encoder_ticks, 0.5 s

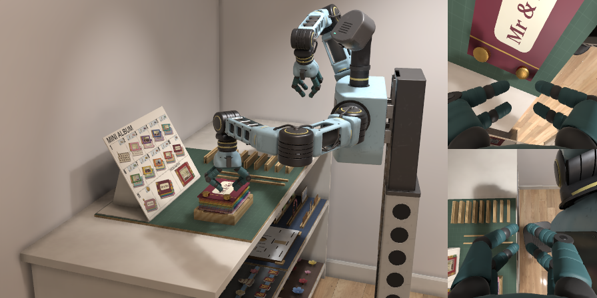R joints 158 18 -103 114 -26 108 90, 223 -100 1178, -7 -47 -88, -99 15 0, 11, tips 19 -13 130, 19 14 131, -19 14 131, -19 -14 131. L joints 93 67 -93 114 -92 94 -115, 427 295 938, -2 9 -100, -95 -31 -1, 32, tips 19 24 109, 19 -24 109, -19 -24 109, -19 24 109. Torso joints 666. Base. Camera 57 2023 1669, 20 -93 -32, -98 -21 0
3842,2256,877,3344,1748,3281,3072,11,19,-13,130,19,14,131,-19,14,131,-19,-14,131,3107,2812,992,3349,1006,3120,741,32,19,24,109,19,-24,109,-19,-24,109,-19,24,109,666,0,0,2048

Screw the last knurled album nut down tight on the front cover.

3842,2256,877,3343,1748,3282,3072,11,19,-13,130,19,14,131,-19,13,131,-19,-13,131,3181,2797,1028,3320,1149,3201,1501,32,19,24,109,19,-24,110,-19,-24,109,-19,23,109,666,0,0,2048
